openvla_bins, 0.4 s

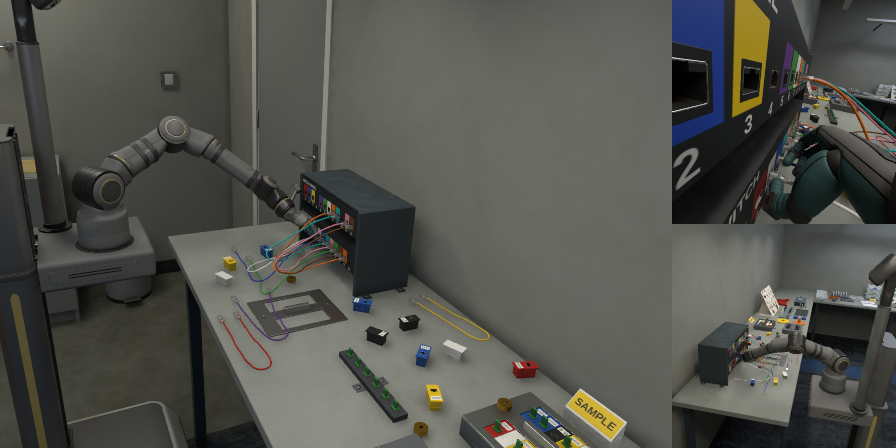R -57 39 1606, 58 71 40, 38 20 -90, 10, tips 15 24 91, 14 56 92, 5 36 62. Base. Camera 706, 5 -93 -36

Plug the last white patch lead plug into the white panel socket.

96 90 104 128 128 128 38 128 127 128 128 128 128 128 128 128 128 128 128
